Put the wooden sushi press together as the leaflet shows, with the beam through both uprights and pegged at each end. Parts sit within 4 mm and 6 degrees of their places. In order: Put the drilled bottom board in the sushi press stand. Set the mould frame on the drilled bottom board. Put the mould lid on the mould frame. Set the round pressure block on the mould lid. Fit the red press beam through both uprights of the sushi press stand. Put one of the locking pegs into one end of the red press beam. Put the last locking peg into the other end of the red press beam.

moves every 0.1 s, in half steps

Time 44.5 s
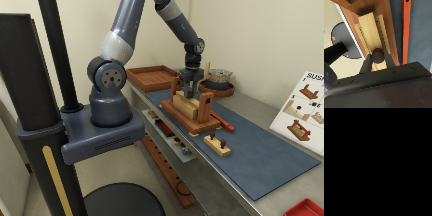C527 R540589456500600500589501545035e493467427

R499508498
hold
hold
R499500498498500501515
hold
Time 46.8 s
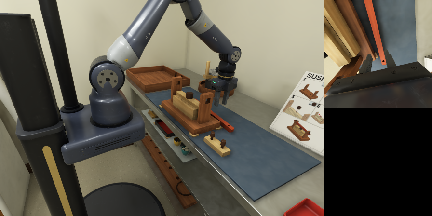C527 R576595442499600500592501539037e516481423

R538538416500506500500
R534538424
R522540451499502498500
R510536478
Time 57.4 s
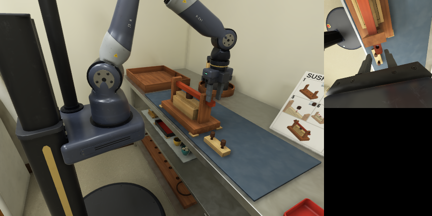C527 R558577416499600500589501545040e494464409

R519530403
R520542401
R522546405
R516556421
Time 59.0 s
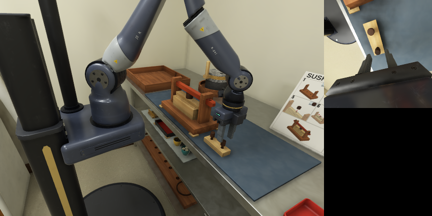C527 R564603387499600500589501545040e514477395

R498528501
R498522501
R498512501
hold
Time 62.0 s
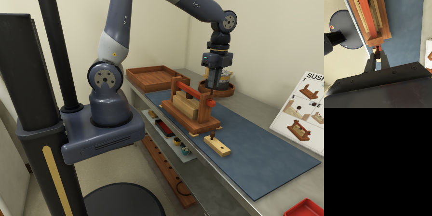C527 R557564423499600500589501545017e486461410

hold
hold
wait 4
R499512498
R499522498
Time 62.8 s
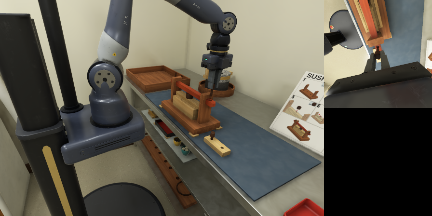C527 R557566422499600500589501545017e487462410

R499522498
R500518500
R500514500
R498514501
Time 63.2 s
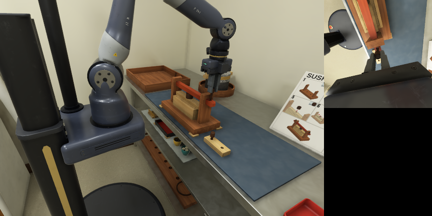C527 R557570423499600500589501545017e489462410

R497516499
R499518498
R499522498
R500526500
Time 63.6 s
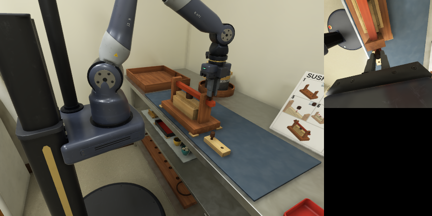C527 R557574422499600500589501545017e491463411

R500526500
R497522499
R497512499
R500504500
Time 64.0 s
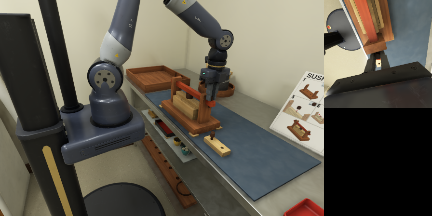C527 R556578422499600500589501545017e494465411

hold
hold
R500500500500500500514
hold
hold
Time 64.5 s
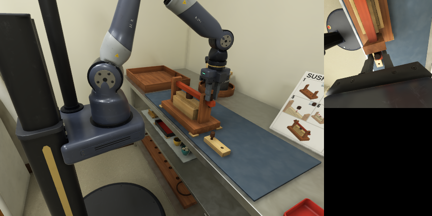C527 R557578423499600500589501545030e494465411

hold
hold
hold
R499476498500500500510
R500458494500504500500
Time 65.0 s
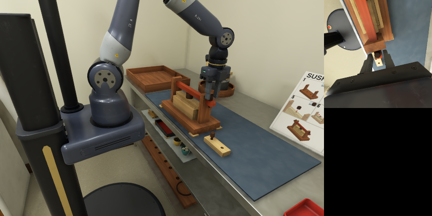C527 R557575422499600500589501545037e493464411

R500470479500514500500
R500496462500526500500
R501522451500534500500
R500542449500538500500
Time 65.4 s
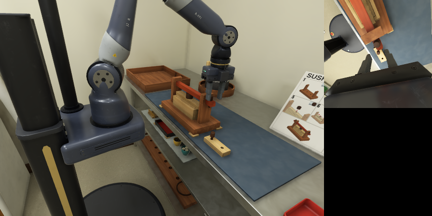C527 R557576414499600500597501525040e492464408

R502552447500540500500
R502556447499538498500
R500568454499532498500
R499574465500526500500
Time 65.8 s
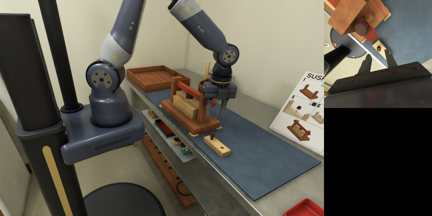C527 R557590404500600500600500499040e500467405

R501568479500516500500
R499550490498506501500
R499526496
R500506500
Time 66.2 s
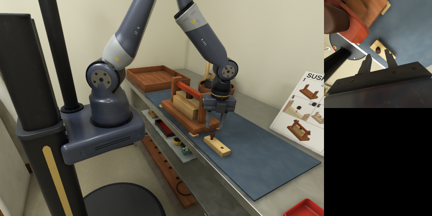C527 R558599402499600500600501494040e508472403

hold
hold
R498510501
R498524501
R498532501
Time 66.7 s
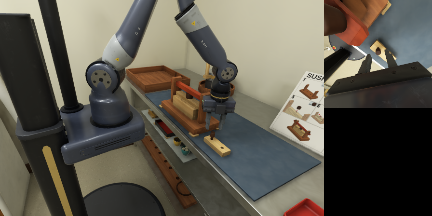C527 R557601402499600500600501494040e510473403

R500532500
R500528500
R500524500
R497514499
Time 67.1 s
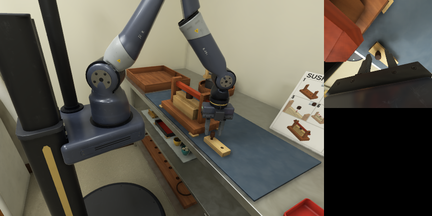C527 R558608402499600500600501494040e515477403

hold
hold
R500498500499502498460
hold
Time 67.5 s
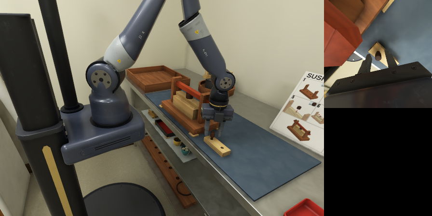C527 R557608402499600500600501494038e515477403

R498498501500500500500
hold
hold
hold
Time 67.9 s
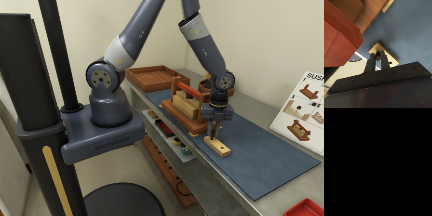C527 R557608402499600500600501494017e515477403

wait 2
R500478500
R500454500
R498432501
R497420503
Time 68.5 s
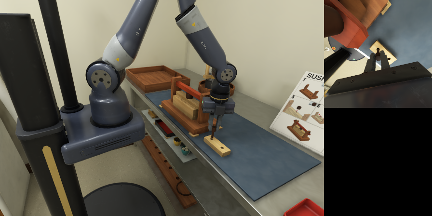C527 R557600402500600500600500494017e508472403

R496412508500498500500
R494412513
R492416520500496500500
R488418527501494502500
